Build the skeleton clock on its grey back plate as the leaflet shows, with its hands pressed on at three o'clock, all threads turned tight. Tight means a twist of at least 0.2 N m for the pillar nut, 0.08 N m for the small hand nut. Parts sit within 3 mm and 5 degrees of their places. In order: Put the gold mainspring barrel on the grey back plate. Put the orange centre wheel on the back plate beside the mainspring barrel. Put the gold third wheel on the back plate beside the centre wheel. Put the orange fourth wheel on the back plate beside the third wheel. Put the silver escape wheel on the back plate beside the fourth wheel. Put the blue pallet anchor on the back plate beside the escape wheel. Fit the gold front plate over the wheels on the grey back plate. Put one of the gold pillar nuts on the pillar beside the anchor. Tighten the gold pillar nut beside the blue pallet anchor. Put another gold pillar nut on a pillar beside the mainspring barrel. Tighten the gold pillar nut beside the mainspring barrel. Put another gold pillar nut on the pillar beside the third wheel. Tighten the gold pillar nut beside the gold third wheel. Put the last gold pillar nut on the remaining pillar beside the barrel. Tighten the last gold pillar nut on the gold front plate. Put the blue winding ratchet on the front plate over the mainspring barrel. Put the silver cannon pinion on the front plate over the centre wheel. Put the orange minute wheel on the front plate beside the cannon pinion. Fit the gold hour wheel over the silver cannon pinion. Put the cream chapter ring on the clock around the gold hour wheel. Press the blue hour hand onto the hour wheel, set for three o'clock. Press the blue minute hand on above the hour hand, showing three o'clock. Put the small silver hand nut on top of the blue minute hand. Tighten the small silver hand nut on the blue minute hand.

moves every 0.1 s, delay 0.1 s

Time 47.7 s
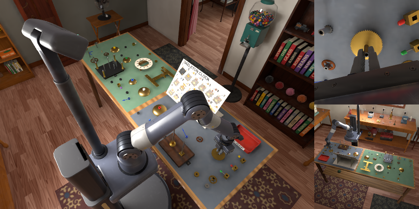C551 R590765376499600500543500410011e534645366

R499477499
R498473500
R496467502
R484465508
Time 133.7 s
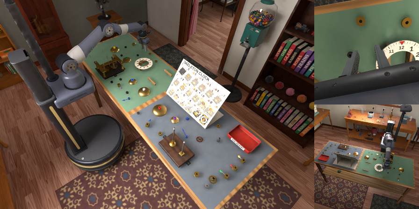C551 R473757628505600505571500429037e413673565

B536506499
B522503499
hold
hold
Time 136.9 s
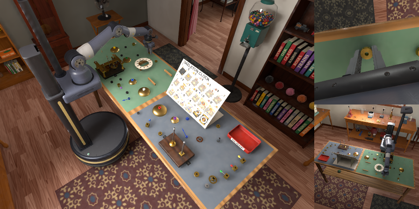C551 R482772638505600505570500429026e425681577

R482463492500491501500
R470476487499485500500
R464486484499482500500
R465491484499482501500
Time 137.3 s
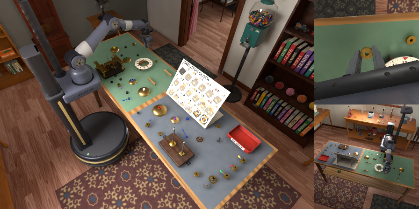C551 R475757635504600505579500438026e420664574

R466493484499482501500
R465493484500482501500
R465493484500482501500
R465492484500482501500
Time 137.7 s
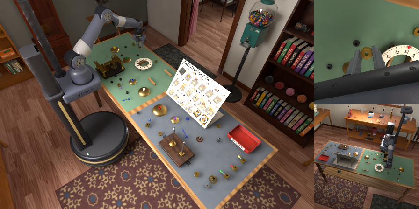C551 R460753629503600505592500462026e411649569

R465492484499482501500
R465492485499482501500
R465493485500482500500
R465493484500482500500
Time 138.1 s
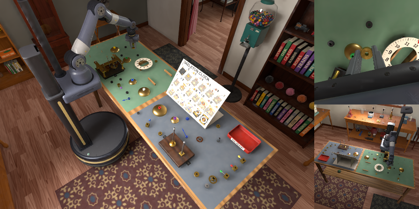C551 R445750623501600505599500488026e403639565

R466493484500482501500
R466492484500482501500
R465492484500482501500
R466493485500482501500
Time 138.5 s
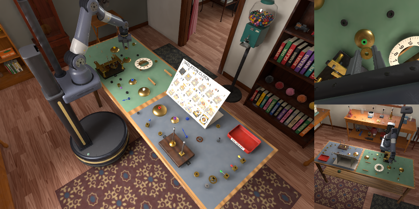C551 R429746617499600505599500515026e394630560

R466494485500482501500
R466496484501482501500
R465501484501482501500
R467506485501483500500
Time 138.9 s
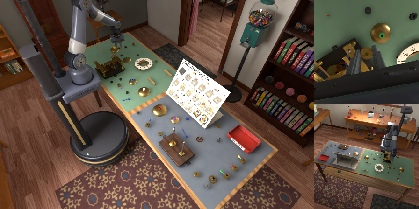C551 R414743611497600505591500541026e386624554

R477513489500488500500
R486517493500493501500
R495513496500497501500
hold
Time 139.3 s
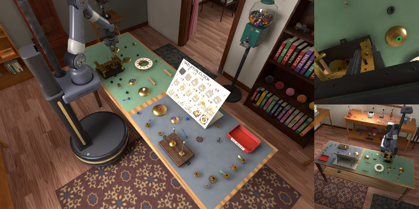C551 R403748606496600505582500557026e382623554

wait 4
R501501499
hold
hold
hold
R502504498501500500500
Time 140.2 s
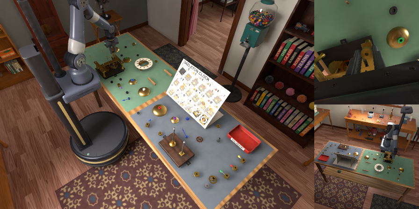C551 R403749606496600505581500558026e382623554

R503507498
R502507498501500501500
R501506498
R501505498
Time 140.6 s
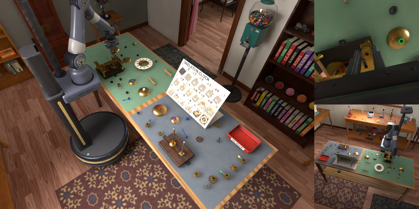C551 R404751606495600506581500558026e383624555

R501506498
R501508498
R501509498
R501508498
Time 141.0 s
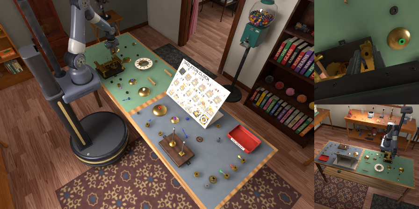C551 R404752606495600506581500558026e384624556

hold
hold
R501502499500500500510
R501502499500500500509
hold
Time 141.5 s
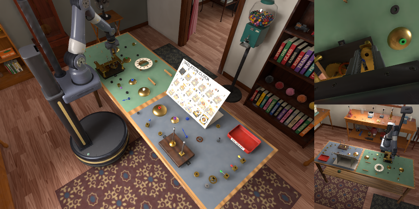C551 R404753606495600506581500558025e384625557

hold
R501500498499500498500
R502500497496500496500
R502500497495489496500
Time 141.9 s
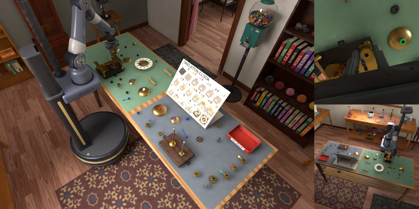C551 R404754606496600505581500558035e384625557

R501501498498469498500
R501501498500455499500
R501501498500452500500
R501500499500451500500
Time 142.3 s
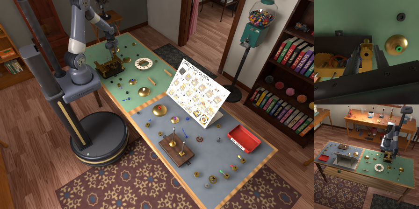C551 R404754606500600501554499584035e383625558

R501500499500451500500
R501501499501450499500
R501501499501450499500
R500501498500451500500
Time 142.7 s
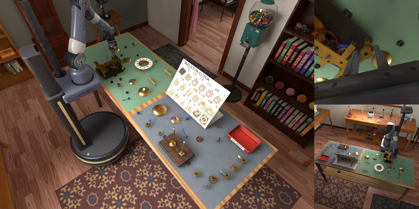C551 R404754606500600501483499599035e383625558

R500500498500451500500
R501501499500473500481
R501501499500515500500
R501501499500544500500
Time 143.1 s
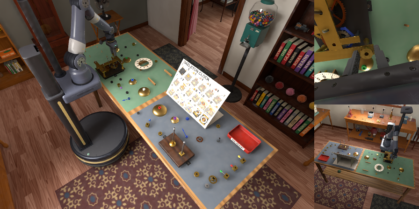C551 R404754606500600501430499572031e383625558

R500500498500555501500
R500500499500555501500
R500500499500555501500
R500500499500554500500
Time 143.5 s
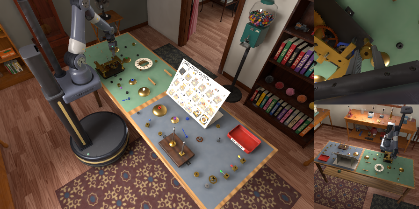C551 R404754605500600500496500600026e383626558

R500500499500555500500
R500500499500555501500
R500500500500555501500
R500500500500554501500
